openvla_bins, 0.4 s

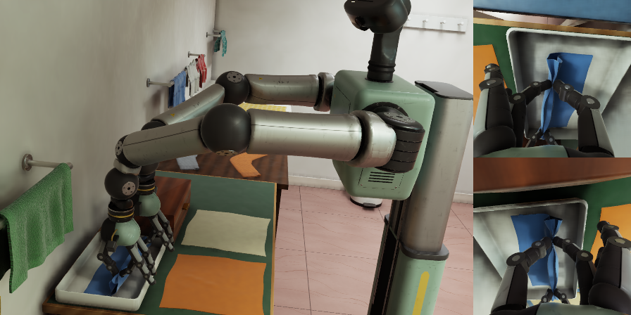R -261 227 1352, -9 94 32, 99 12 -6, 0, tips 0 -9 146, 23 77 145, 0 8 148, -23 88 141. L -286 276 1199, -10 94 33, -99 -13 5, 0, tips 0 10 144, 23 -87 141, 0 -7 145, -23 -78 145. Base. Camera 733, 8 -94 -33

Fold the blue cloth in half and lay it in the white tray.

133 133 129 128 129 126 0 128 128 128 128 128 128 128 128 128 128 128 128 133 134 130 128 129 124 0 128 128 128 128 128 128 128 128 128 128 128 128 128 128 128
